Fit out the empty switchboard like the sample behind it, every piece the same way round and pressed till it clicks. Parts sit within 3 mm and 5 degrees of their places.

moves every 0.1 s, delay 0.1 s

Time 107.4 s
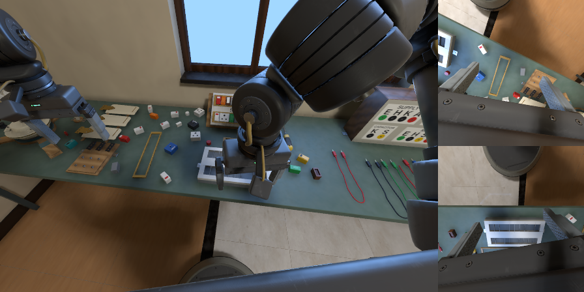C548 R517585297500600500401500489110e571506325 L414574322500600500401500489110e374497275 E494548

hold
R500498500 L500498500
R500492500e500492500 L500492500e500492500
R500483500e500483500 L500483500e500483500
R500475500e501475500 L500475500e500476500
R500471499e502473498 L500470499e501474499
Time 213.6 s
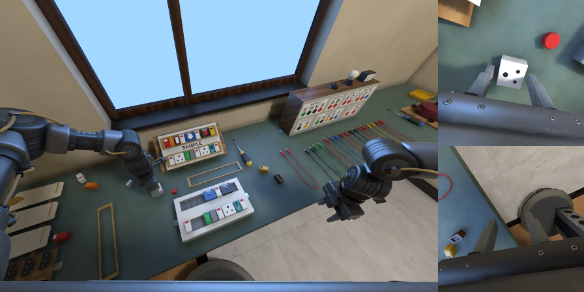C548 R597649304500600500511500401050e647553284 L427672337500600500556500417060e385564316 E500548

hold
hold
hold
hold
L502496499
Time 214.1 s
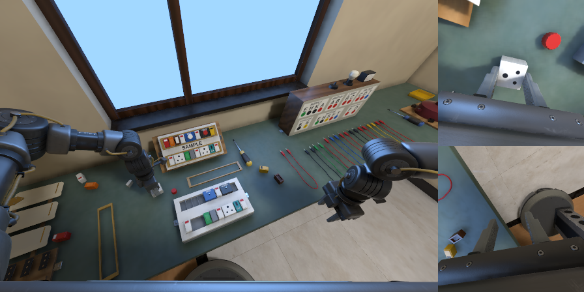C548 R597649304500600500511500401050e647553284 L427673337500600500556500417043e385564316 E500548

L504490497500501500500
L512480492500502500500
L523468484500503500500e506478506
L538461474500504500500e517475512
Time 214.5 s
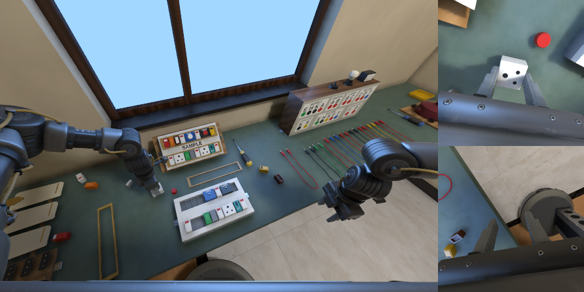C548 R597649304500600500511500401050e648553284 L430668335500600500555500416043e385562316 E500548

Re500499500 L550461464500506500500e530476518
L559470457499507500500
L562483455499507500500
L562494455499507500500
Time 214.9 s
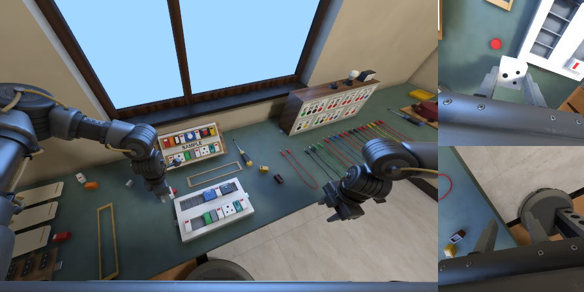C548 R597649304500600500511500401050e647552285 L453654320500600500547500412043e400553325 E500548

L562499455500507500500
L557502459500507500500
L548505465500506500500
L534507475
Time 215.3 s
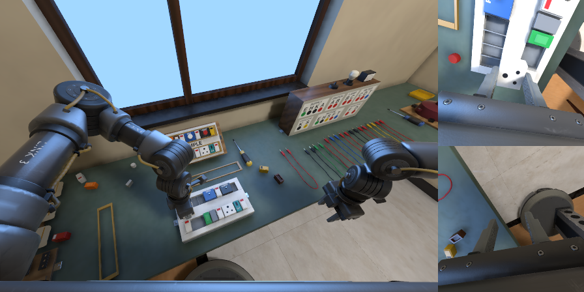C548 R597649304500600500511500401050e647552285 L472654305500600500539500408043e422556330 E500548

L519507486500502500500
L508506494
hold
hold
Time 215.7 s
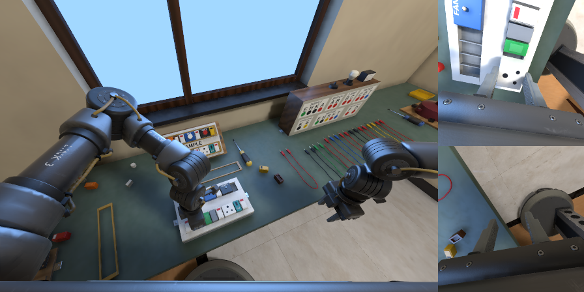C548 R597649304500600500511500401050e647552285 L480656300500600500537500407043e436560331 E500548

hold
L500507500500500498490e496504499
L499514500501500497500
L499517500
L499515500
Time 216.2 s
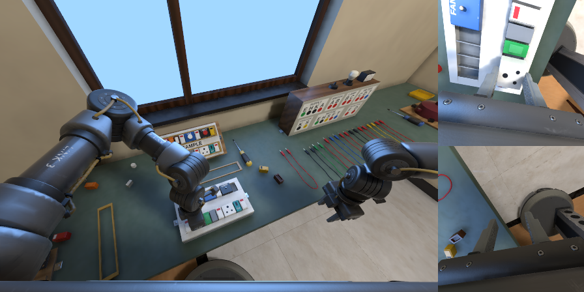C548 R597650304500600500511500401050e647553285 L480659300502600501537500407043e434563331 E500548

L500513500
L500513499
L500513500
L500513500
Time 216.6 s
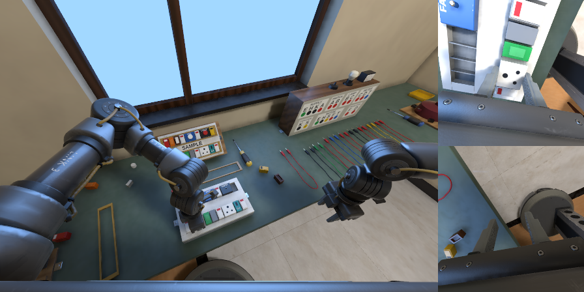C548 R597650304500600500511500401050e647553285 L480665300502600501537500407043e433568330 E500548

L500510500
L500512500
hold
L499512500
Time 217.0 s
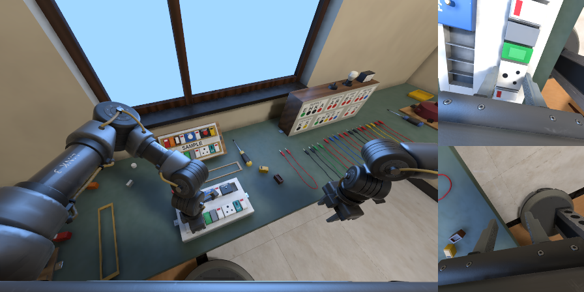C548 R597650305500600501511500401050e647553286 L480667301502600502537501407043e434570331 E500548

hold
hold
L499506500
L499501500500500499510
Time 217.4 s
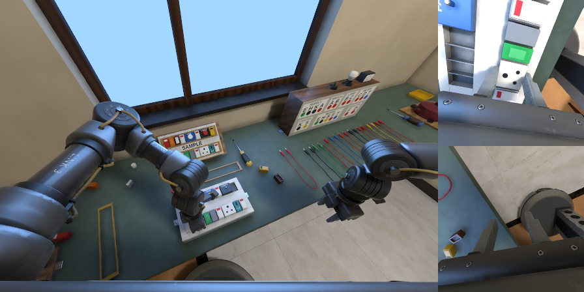C548 R597650304500600500511500401050e647553285 L480667301502600501537500407043e433570331 E500548

L499500500500500499507
hold
L500499499
L500498499
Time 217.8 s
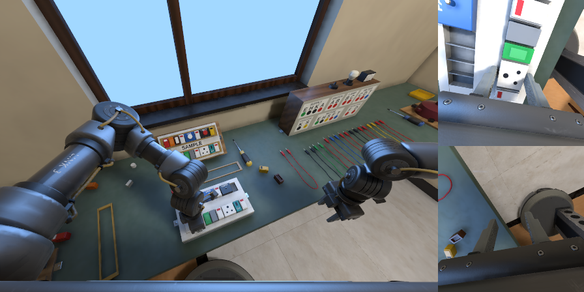C548 R597649304500600500511500401050e647553285 L480666300503600501537500407050e433569330 E500548

L500495500
L500491500
L500485500
L498483500500499500500
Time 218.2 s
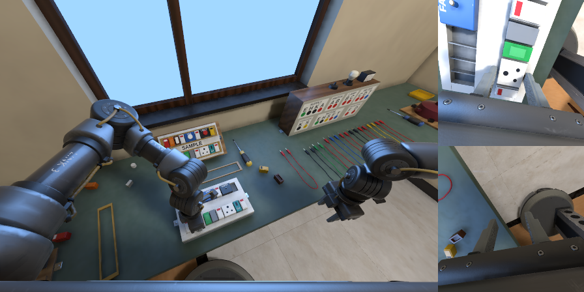C548 R597650304500600500511500401050e647553285 L480664300503600501537500407050e433568330 E500548

L491487503500495500500
L479495506499489501500
L460500511499479501500
L443501515499470500526e436493490
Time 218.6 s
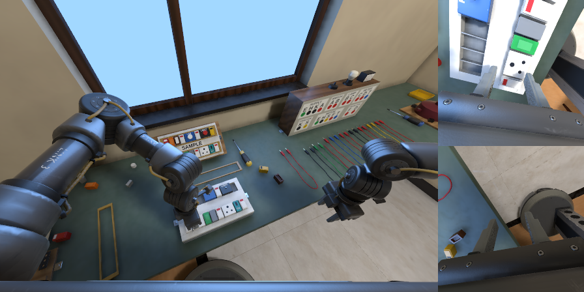C548 R597650304500600500511500401050e647553285 L474660301502600501546500411050e429564331 E500548

L429500516500462500500e418492482
L421500513500459500500e411491471
L418500505500457501500
L417500497499456501500
